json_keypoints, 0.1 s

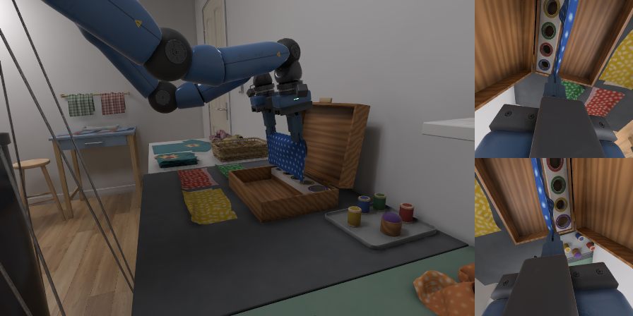R 661 69 205, 16 3 -99, 97 17 16, 2. L 632 236 204, 16 3 -99, -97 -16 -16, 2. Base. Camera 398 -643 332, 12 96 -24, 99 -14 -4
{"right": {"points": [641.9, 65.4, 323.5, 650.2, 67.3, 203.3, 671.6, 71.0, 206.8]}, "left": {"points": [612.2, 232.7, 322.7, 620.9, 234.4, 202.5, 642.2, 238.0, 206.1]}, "base": [0.0, 0.0, 0.000]}

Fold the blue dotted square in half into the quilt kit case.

{"right": {"points": [645.3, 68.9, 321.9, 652.2, 70.6, 201.5, 676.5, 74.8, 205.5]}, "left": {"points": [616.2, 236.0, 321.7, 623.8, 237.6, 201.3, 647.5, 241.6, 205.3]}, "base": [-0.1, -0.1, 0.000]}
